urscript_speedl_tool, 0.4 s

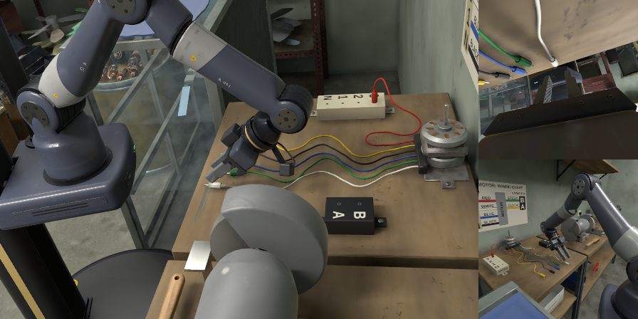R -143 599 822, -74 65 19, -25 0 -97, 29. Camera 647, -9 57 81, 99 15 0

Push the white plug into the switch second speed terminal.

speedl(in_tool([0.039, -0.004, 0.035, 0.00, 0.01, 0.00]), a=5)
rq_move(189)
